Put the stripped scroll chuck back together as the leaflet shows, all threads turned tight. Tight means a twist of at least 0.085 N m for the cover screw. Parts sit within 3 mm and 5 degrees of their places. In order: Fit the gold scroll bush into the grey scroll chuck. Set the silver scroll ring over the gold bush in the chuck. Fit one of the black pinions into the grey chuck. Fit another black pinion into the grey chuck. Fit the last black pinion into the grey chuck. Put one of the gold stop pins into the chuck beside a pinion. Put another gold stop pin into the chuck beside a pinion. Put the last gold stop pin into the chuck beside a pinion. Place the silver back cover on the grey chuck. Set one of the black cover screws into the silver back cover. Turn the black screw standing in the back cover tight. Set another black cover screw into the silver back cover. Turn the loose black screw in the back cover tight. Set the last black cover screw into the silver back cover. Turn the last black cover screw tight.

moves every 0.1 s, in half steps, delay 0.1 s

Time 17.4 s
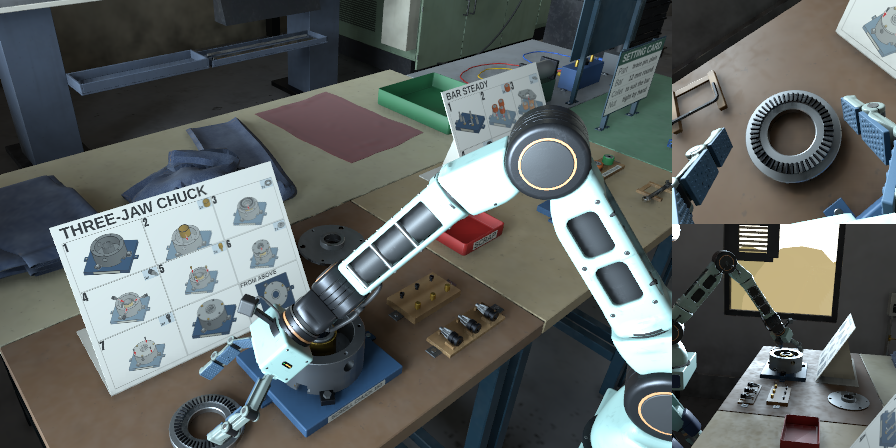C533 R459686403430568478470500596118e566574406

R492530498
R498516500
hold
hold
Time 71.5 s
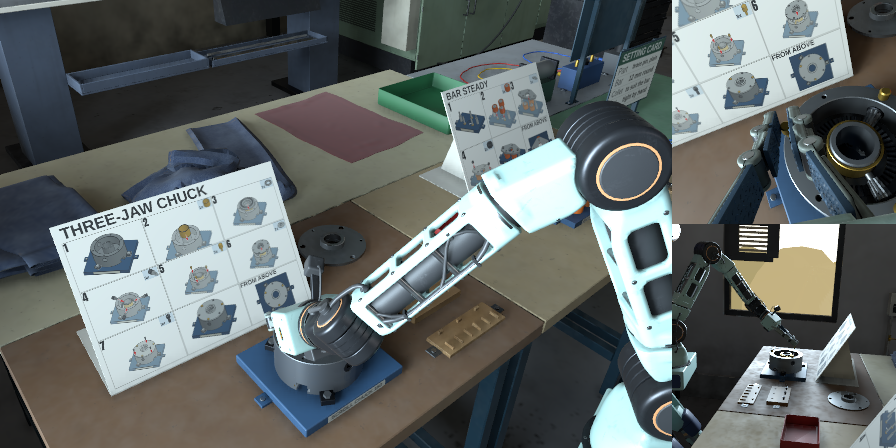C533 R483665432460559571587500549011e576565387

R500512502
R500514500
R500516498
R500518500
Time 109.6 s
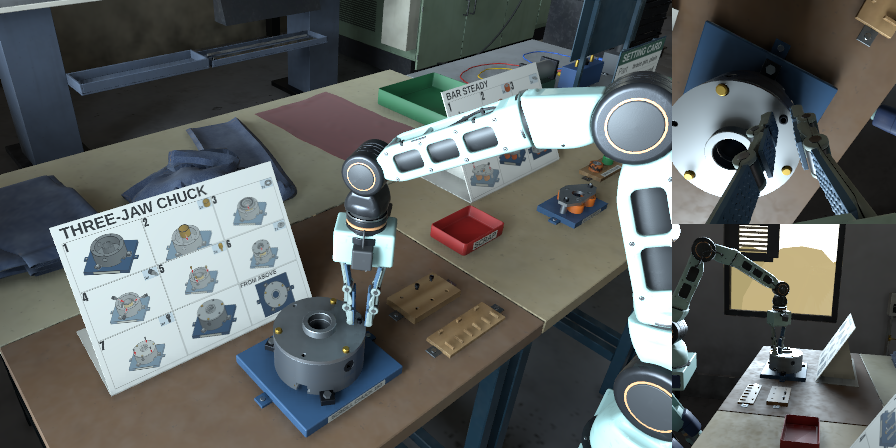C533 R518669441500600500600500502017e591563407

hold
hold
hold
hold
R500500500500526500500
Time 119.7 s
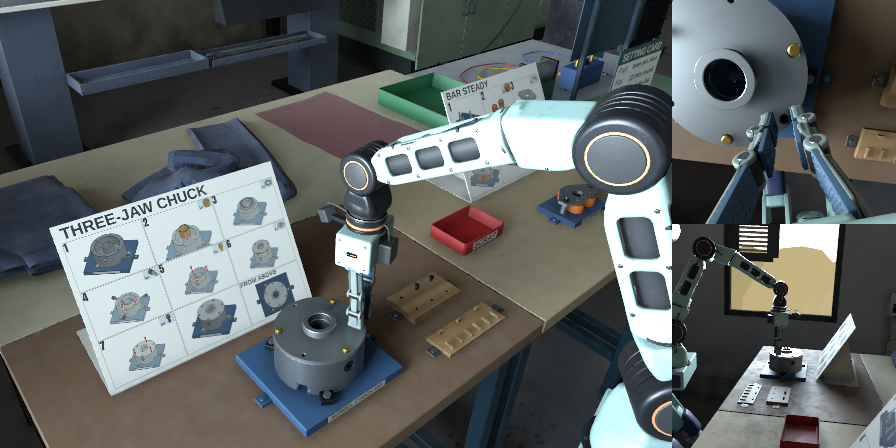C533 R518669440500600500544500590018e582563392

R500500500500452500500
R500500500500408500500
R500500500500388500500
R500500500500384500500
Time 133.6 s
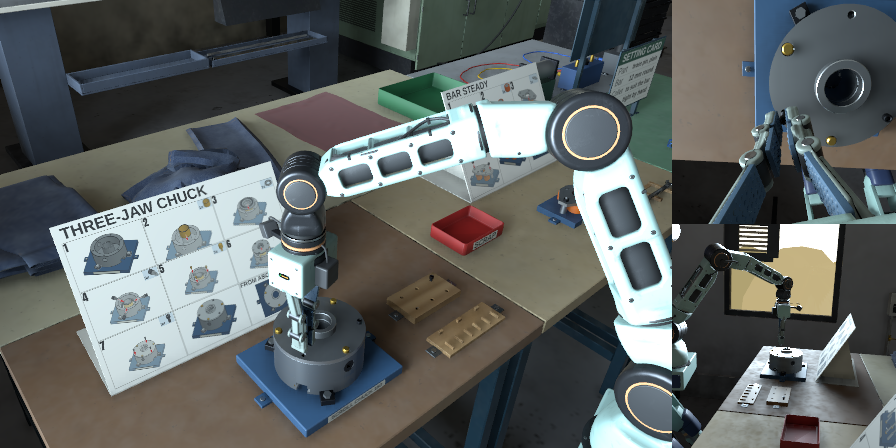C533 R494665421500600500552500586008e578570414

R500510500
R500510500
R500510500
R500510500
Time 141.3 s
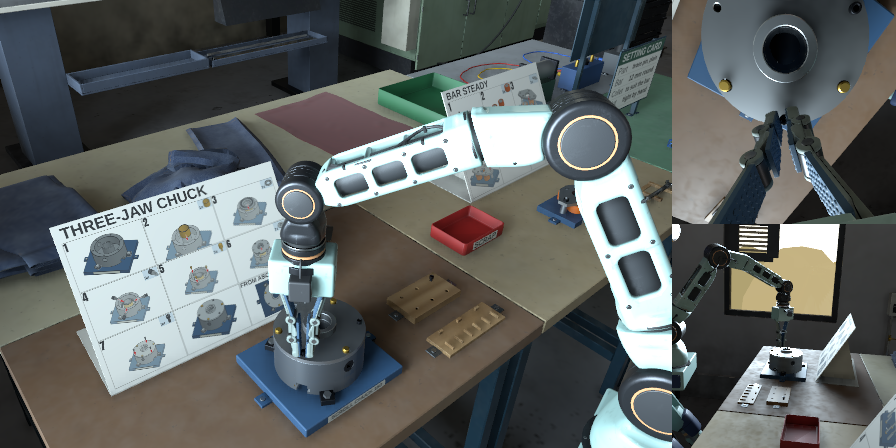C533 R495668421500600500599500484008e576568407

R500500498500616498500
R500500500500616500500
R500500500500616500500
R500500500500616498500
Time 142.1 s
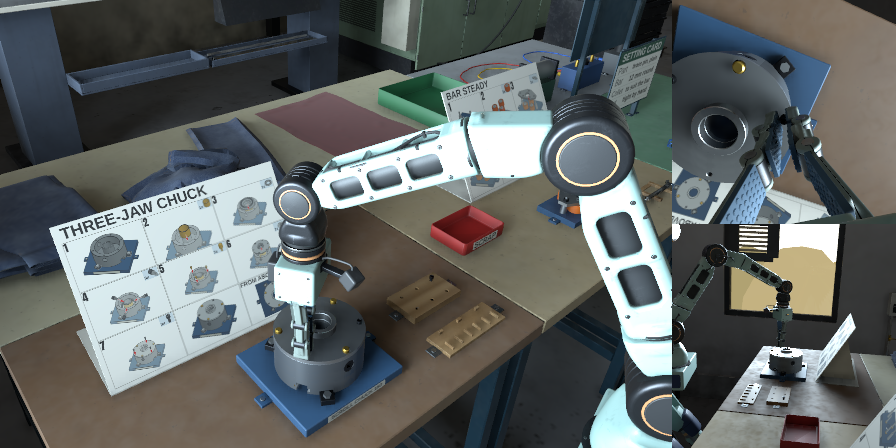C533 R495668420500600500457500410008e574567397

R500500500500616498500
R500500500500616498500
R500500500500618500500
R500500500500616500500
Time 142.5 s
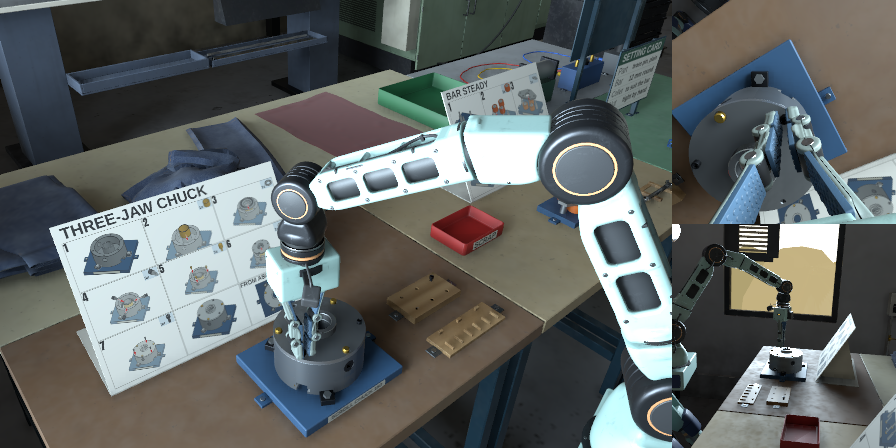C533 R495668420500600500406500465008e572568394

R500500500500616500500
R500500500500618498500
R500500500500618498500
R500500500500616498500
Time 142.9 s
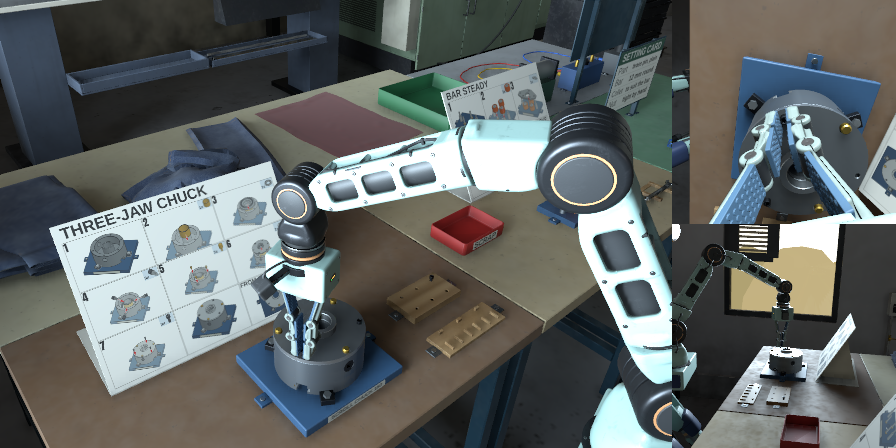C533 R495668420500600500413500549008e571568390

R502500500500616500500
R502500500500616500500
R502500500500618498500
R500500500500608498500
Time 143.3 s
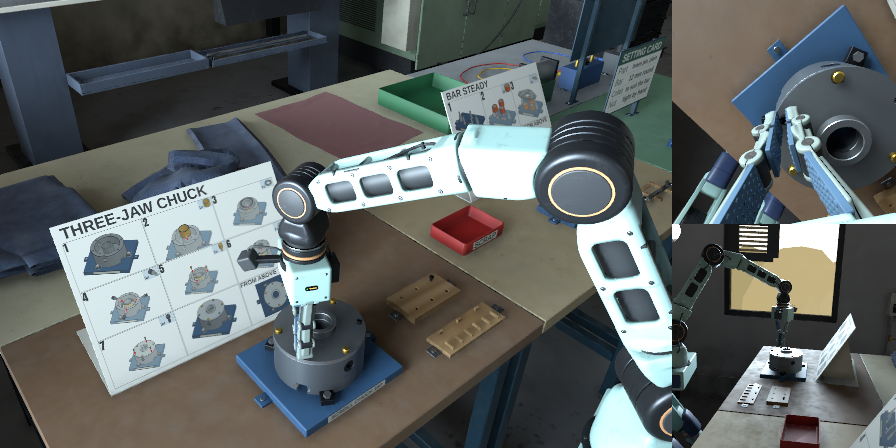C533 R495668420499600500481500598008e570568386

R502500500500568498500
R502500500500524500500
hold
R500500500500500498500
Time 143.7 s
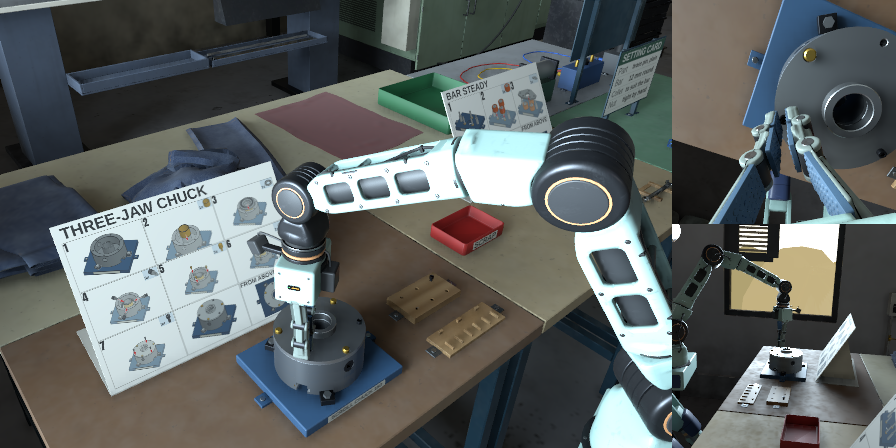C533 R495668420499600500522500597008e569569383

hold
hold
R502500500500500500510
hold
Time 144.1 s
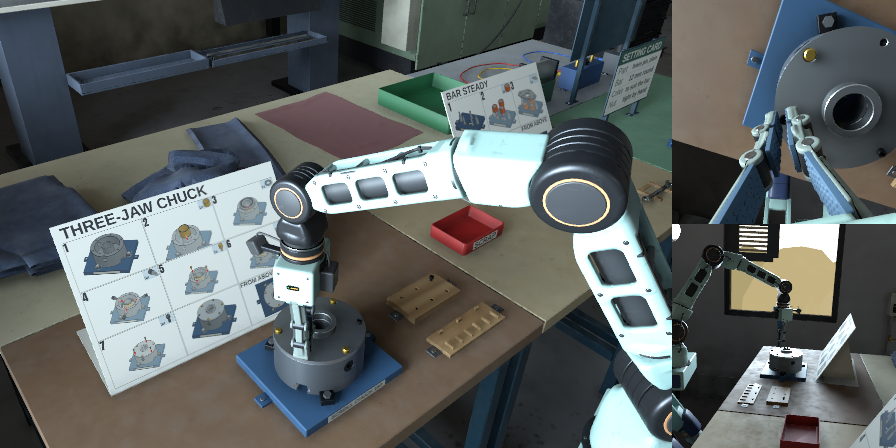C533 R495668420500600500523500597011e568569383

hold
hold
R498500500500492500500
R498500500500452502500
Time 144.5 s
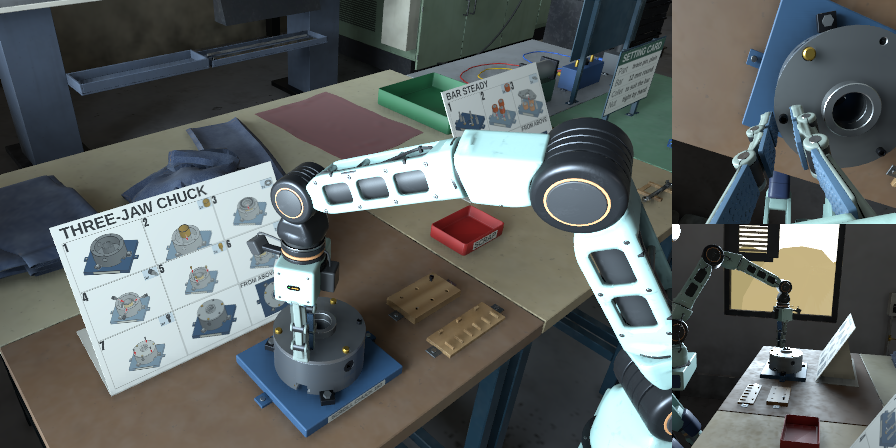C533 R495668420500600500522500598018e569569383

R500500500500408502500
R502500500500386502500
R500500500500382500500
R500500500500382500500
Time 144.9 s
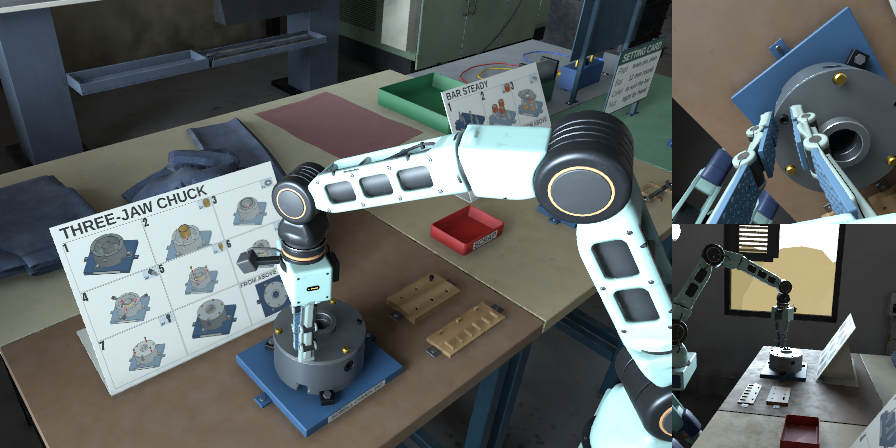C533 R495668420500600500447500585018e570568387

R500500498500384502500
R500500500500384502500
R500500500500384500500
R498500500500384500500
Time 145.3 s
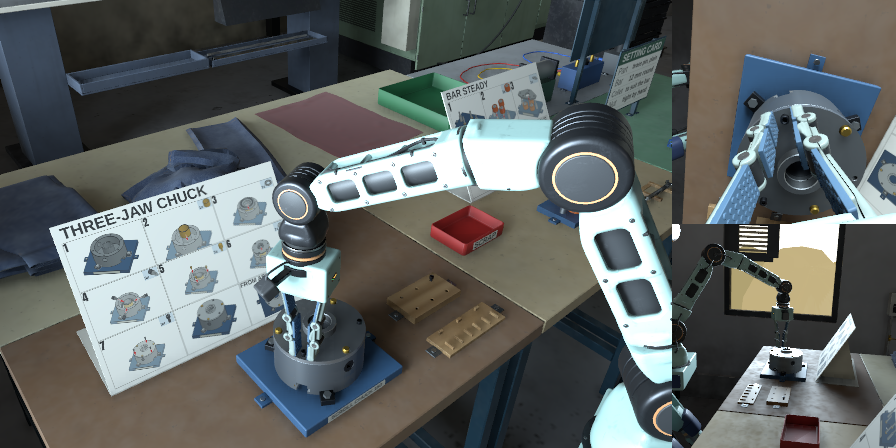C533 R495669420500600500401500514018e572568392

R500498500500384502500
R500498500500382502500
R500500500500384500500
R500502500500384500500
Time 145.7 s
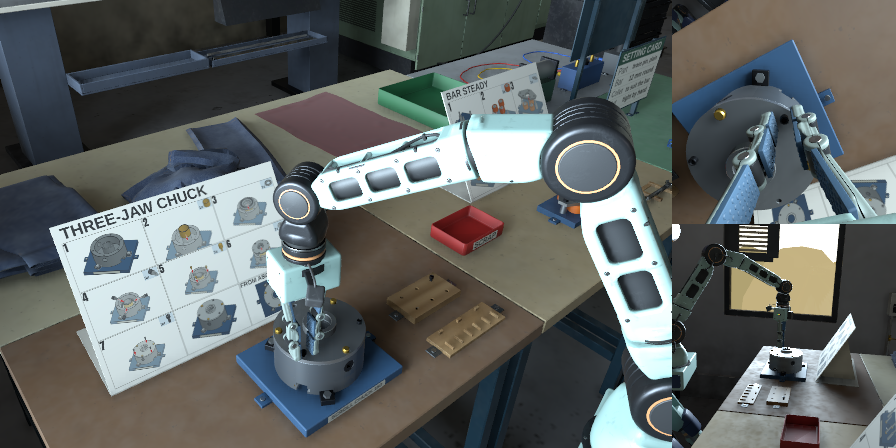C533 R495668420500600500426500433018e573568396

R500500500500384500500
R500500500500382500500
R500500500500384500500
R500500500500384502500
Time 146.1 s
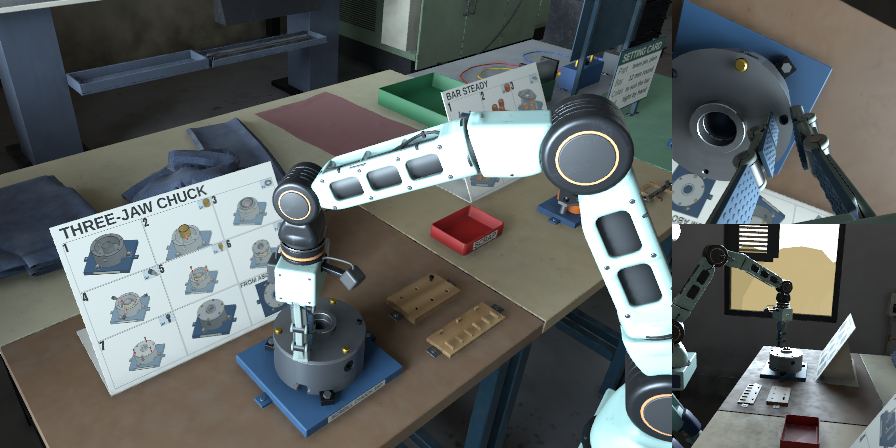C533 R495668420500600500493500400018e574568399

R500500500500382502500
R500500500500382500500
R500500500500382500500
R500500500500384500500
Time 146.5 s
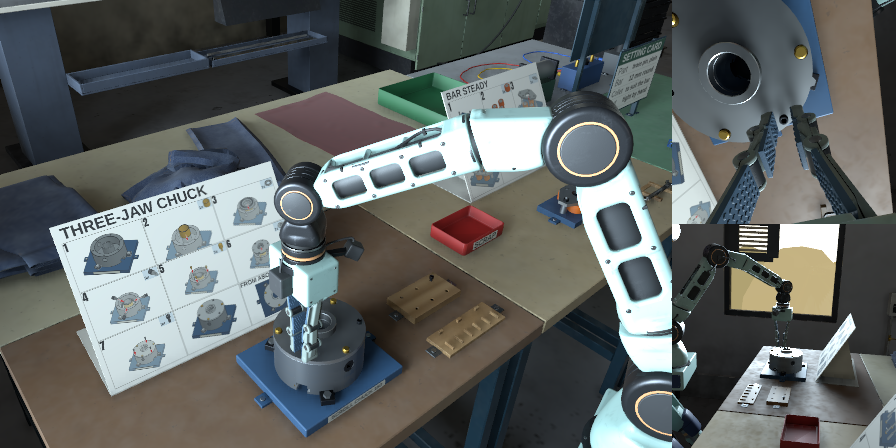C533 R495668420500600500572500431018e575568403

R500500500500384500500
R498500500500384500500
R500500500500392502482
R500500500500432502500
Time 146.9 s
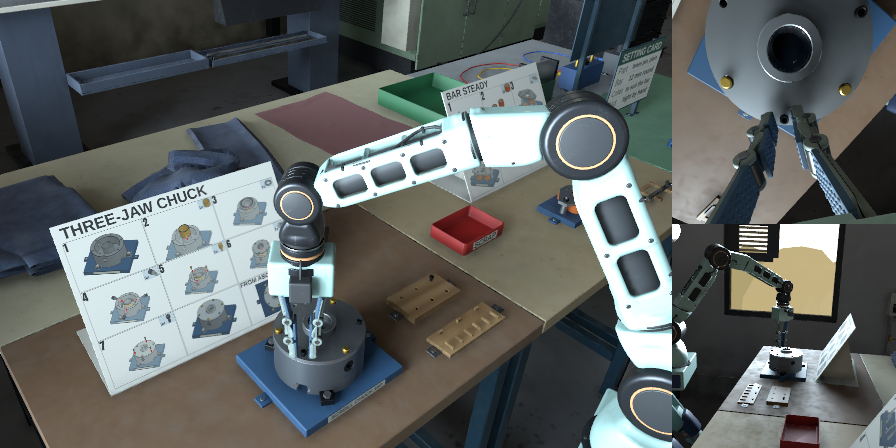C533 R494668421500600500600500510018e576569408

R500500500500476500500
hold
R500500498500508500500
R500500498500548500500
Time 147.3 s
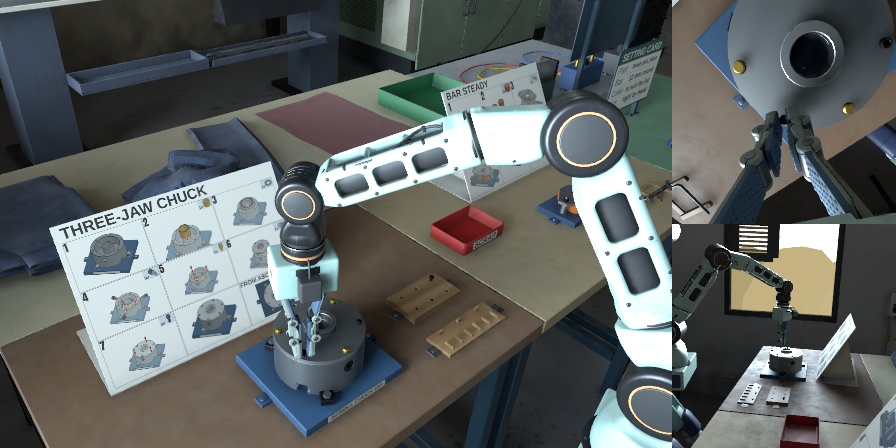C533 R495668421500600500596500528008e577569410

R500500498498592500500
R500500498500612500500
R500500498500616498500
R500500498500618498500
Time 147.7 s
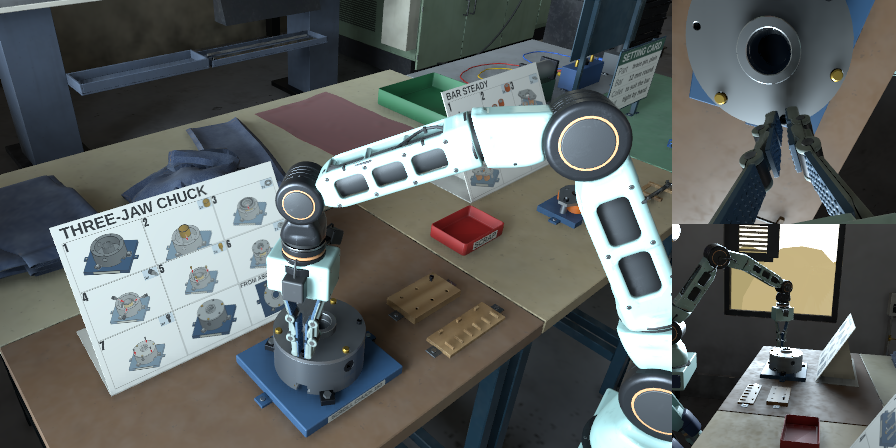C533 R495668421500600500593501463008e576568406

R500500500498618498500
R500500500500618500500
R500500500500616500500
R500500500500616500500
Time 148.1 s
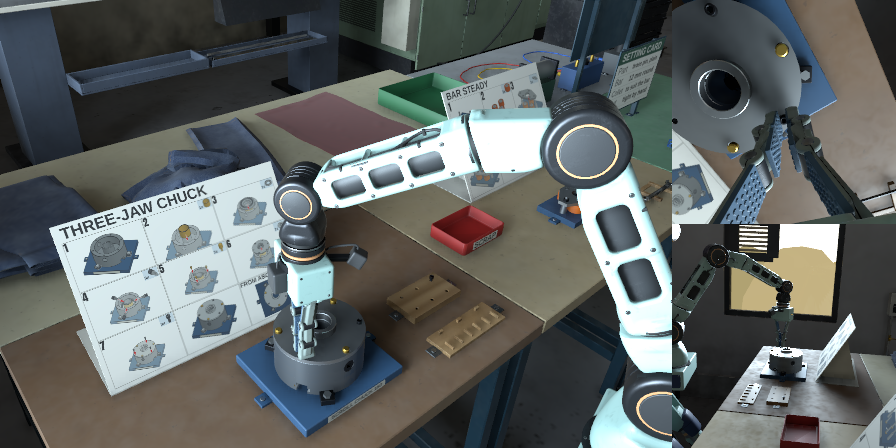C533 R495668421500600500520500402008e575568401

R500500500500616498500
R500500500500616498500
R500500500500616500500
R500500500500616500500
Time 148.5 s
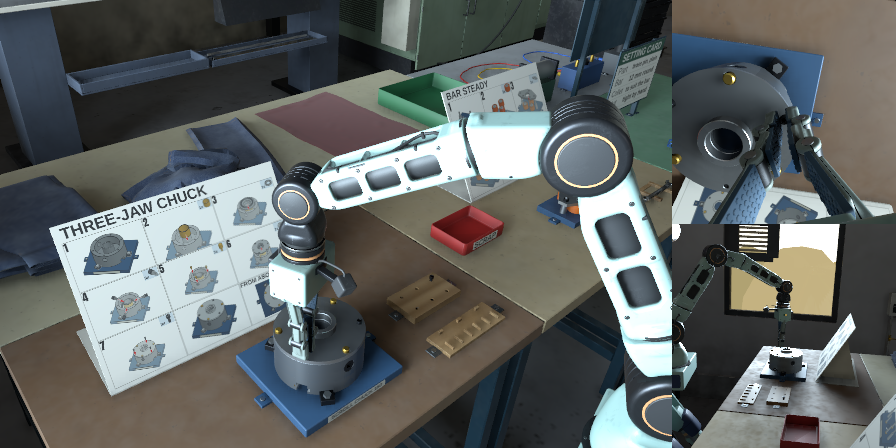C533 R495668420500600500439500421008e574568397

R500500500500618500500
R500500500500616500500
R500500500500616500500
R500500500500616498500
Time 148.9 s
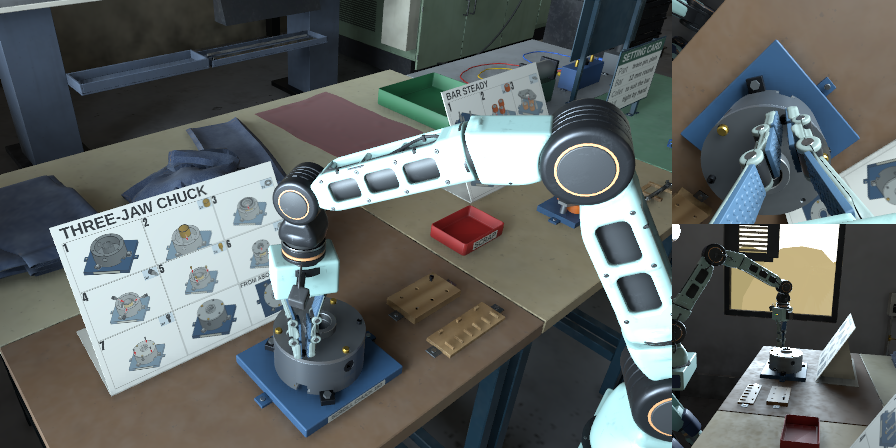C533 R495668420500600500401500485008e573567394

R500500500500618498500
R500500500500616500500
R500500500500616500500
R500500500500618498500
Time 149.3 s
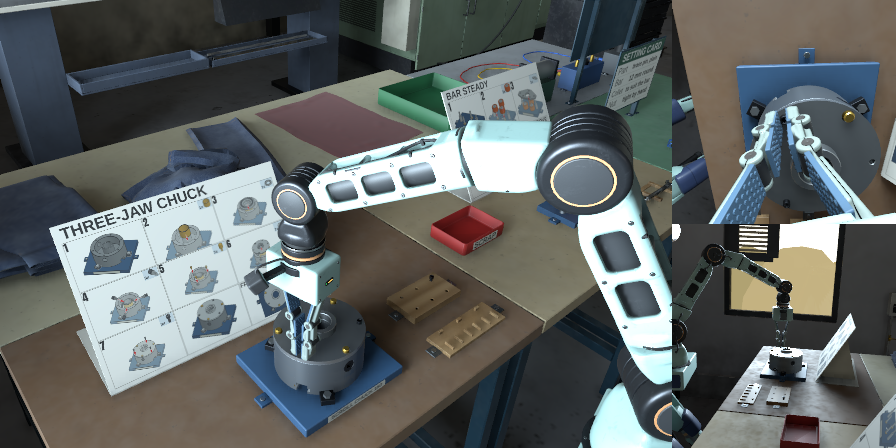C533 R495668420500600500425500566008e571568390

R502500500500618498500
R502500500500616500500
R502500500500610500500
R502500500500566498500
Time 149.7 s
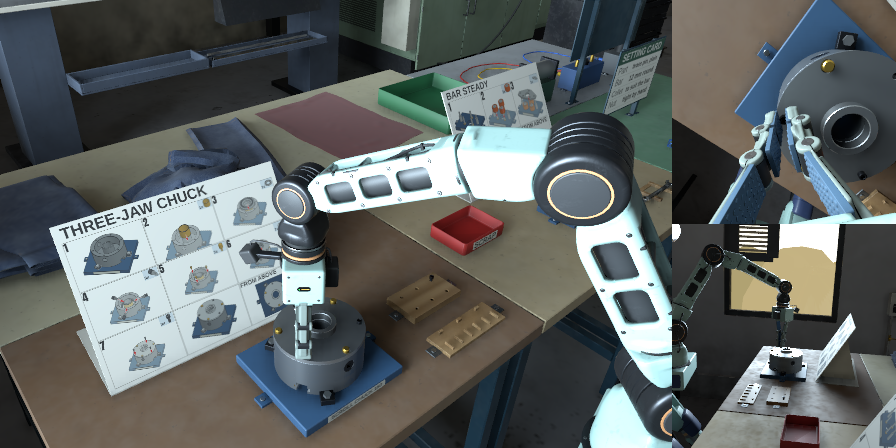C533 R495668420499600500512500599008e569569384

R502500500500524498500
hold
hold
R502500500500498500510
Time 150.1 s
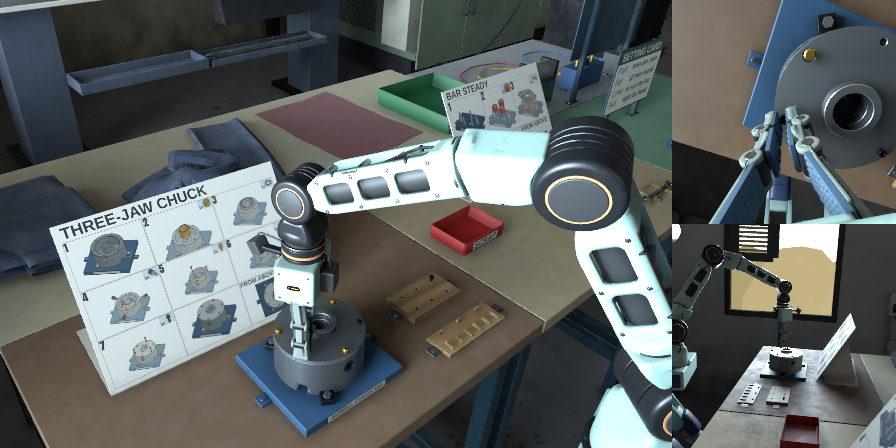C533 R495668420500600500523500597008e569569384

hold
hold
hold
R498500498500492500500
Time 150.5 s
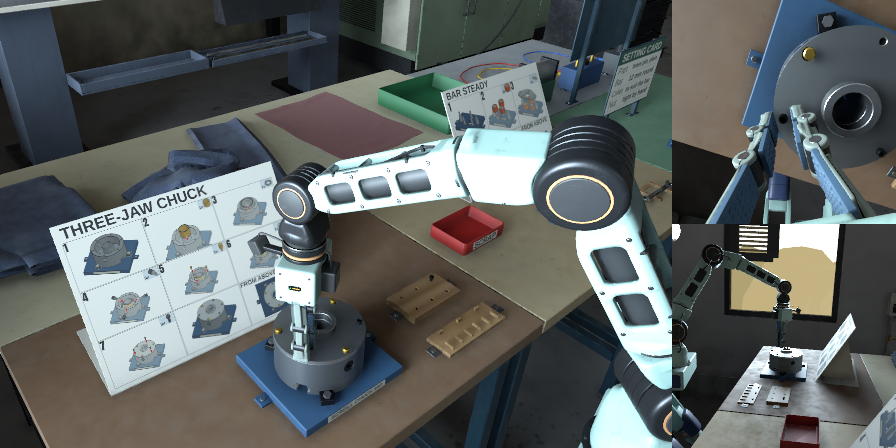C533 R495668420500600500522500597018e569569384

R498500498500452500500
R500500500500408500500
R500500502500388500500
R500500502500384500500
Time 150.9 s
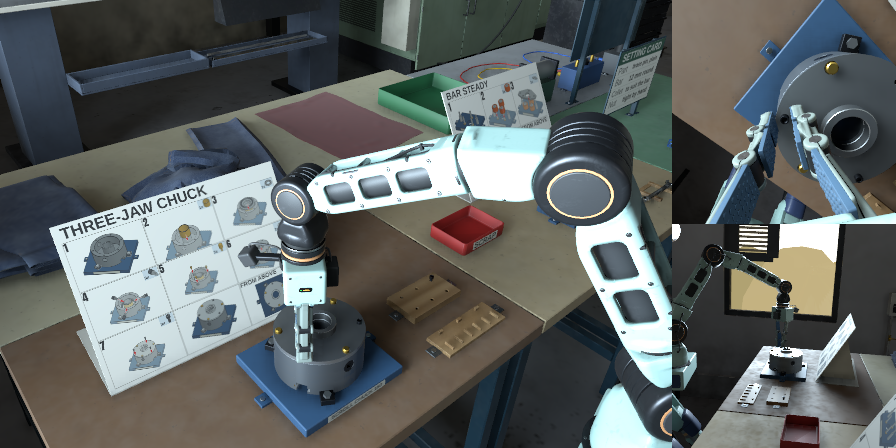C533 R495669420500600500467500594018e570568387

R500500500500382502500
R500500500500384502500
R500500500500384500500
R500500500500384500500
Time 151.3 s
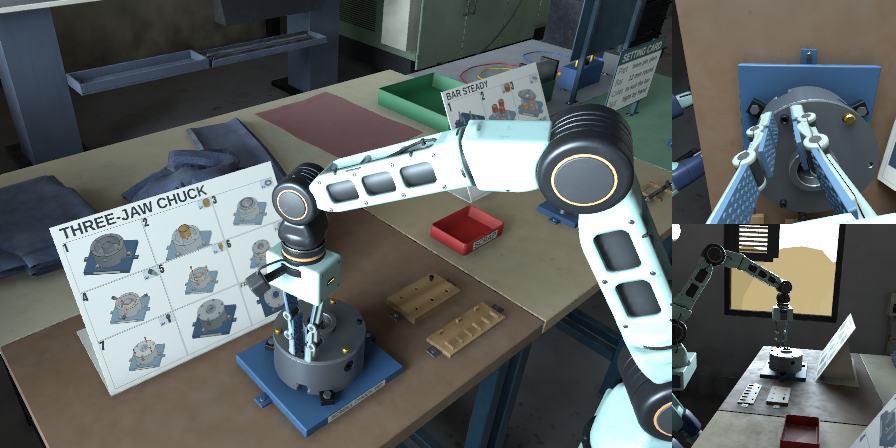C533 R495669420500600500411500545018e571568390

R500500500500384502500
R500500500500384502500
R500500500500384500500
R500500502500384500500
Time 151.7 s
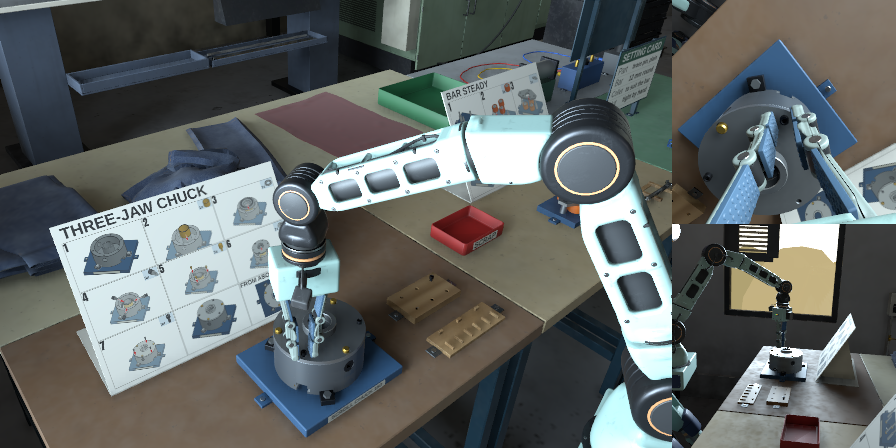C533 R495669420500600500413500451018e573568395

R500500500500382500500
R500500500500384500500
R500500500500384500500
R500500500500384502500
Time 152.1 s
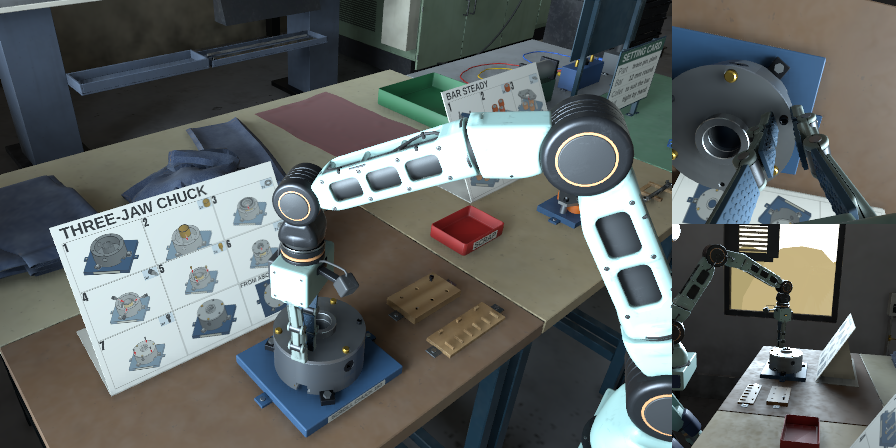C533 R495669420500600500482500402018e574568399

R500500500500384502500
R500500500500382500500
R500500500500384500500
R500500502500382500500e503502514
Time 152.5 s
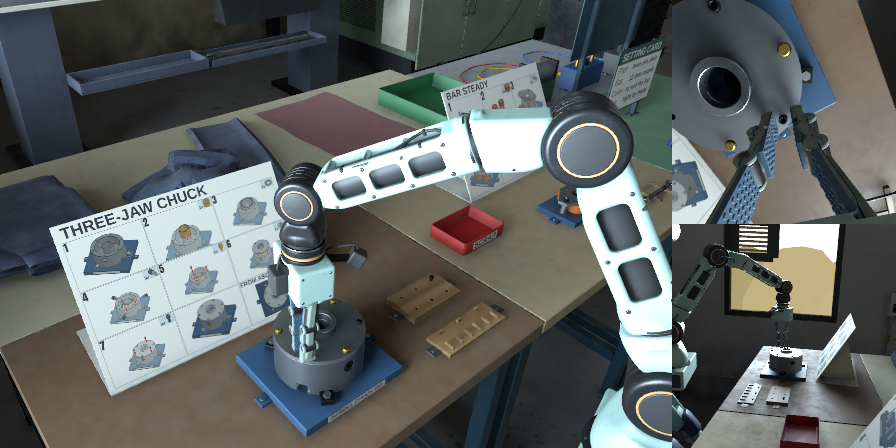C533 R495669420500600500555500417018e575568403

R500500500500384500500
R500500500500384500500
R500500500500384500500
R500500500500392502482
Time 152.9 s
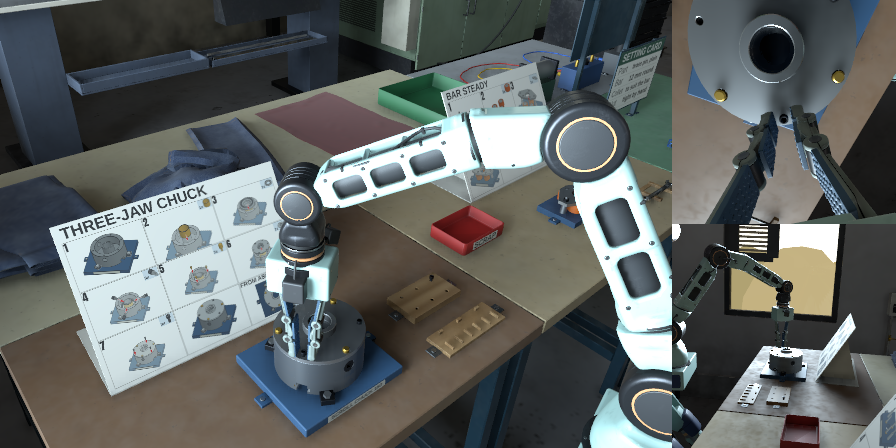C533 R495669420500600500600500499018e576569408

R500500500500432502500
R500500500500476500500
R500500500
hold
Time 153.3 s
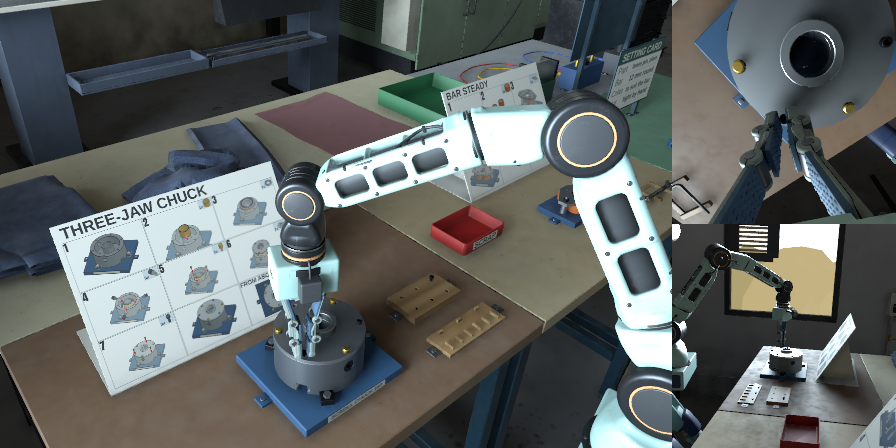C533 R495669420500600500596500530008e577569409

hold
R500500500500508500500
R500500500500548500500
R500500500500592500500
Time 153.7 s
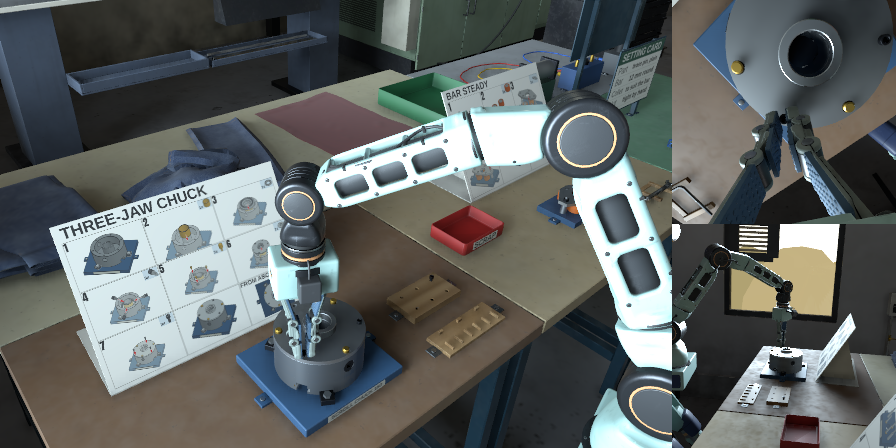C533 R495669420500600500597500523008e577569409

R500500500500612498500
R500500500500616498500
R500500500500618500500
R500500500500616500500
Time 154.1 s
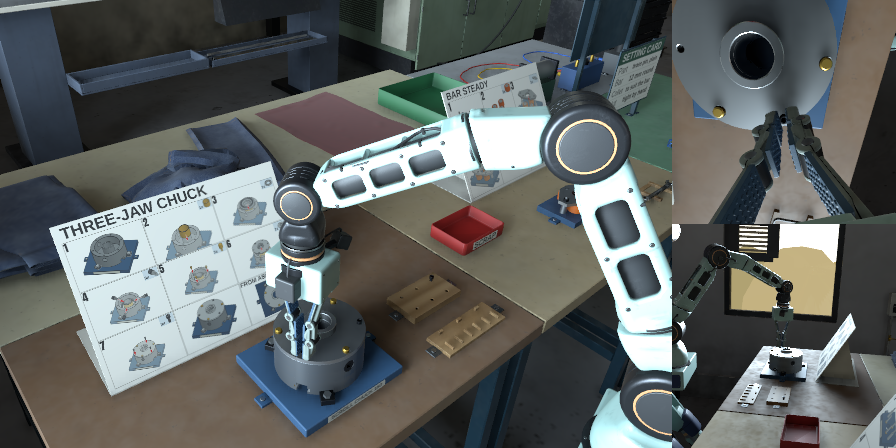C533 R495669420500600500576500435008e575568404

R500500500500616498500
R500500500500616498500
R500500500500616500500
R500500500500616500500
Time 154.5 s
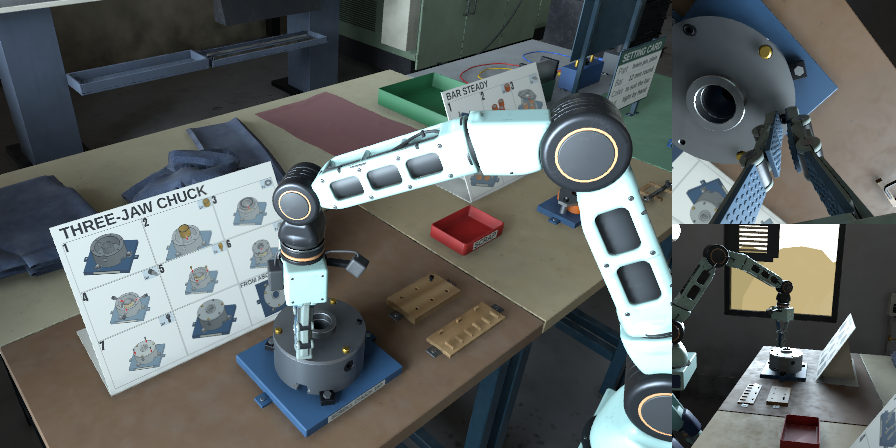C533 R495669420500600500510500400008e574568401

R500500500500616498500
R500500500500616498500
R500500500500616500500
R500500500500618500500
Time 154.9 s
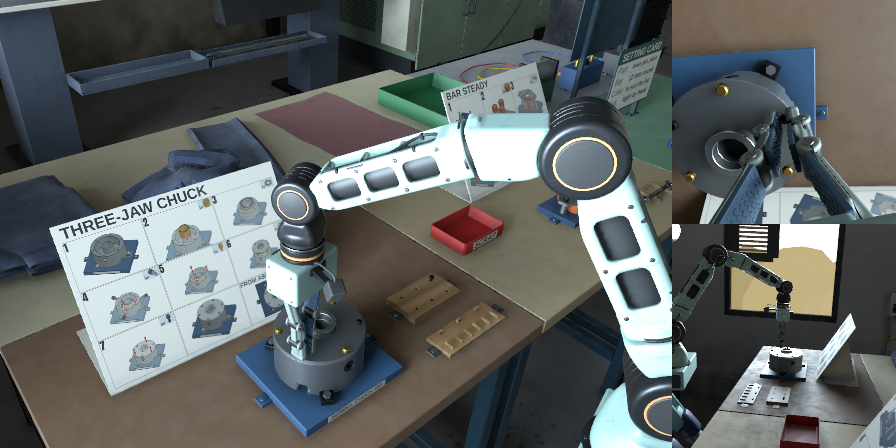C533 R495669421500600500430500428008e573568396

R500500500500616500500
R500500498500616500500
R500500498500616498500
R500502498500618498500
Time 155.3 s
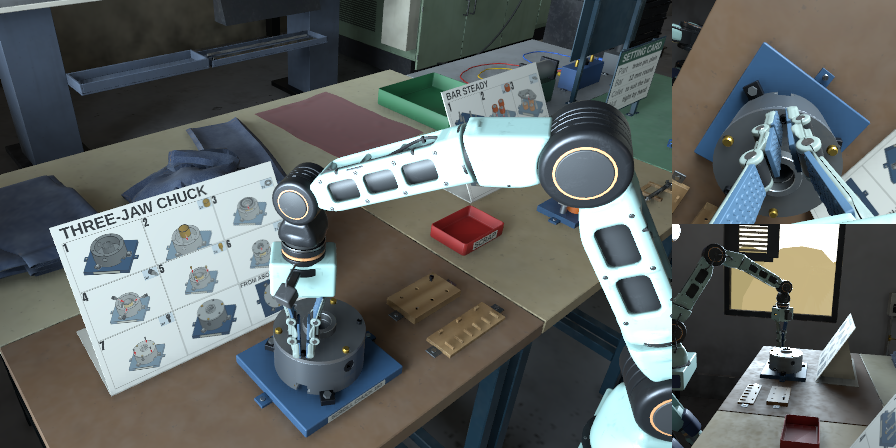C533 R495669421500600500402500518008e572568391

R500502500500618500500
R500502500500616500500
R500502500500616498500
R500502500500616498500
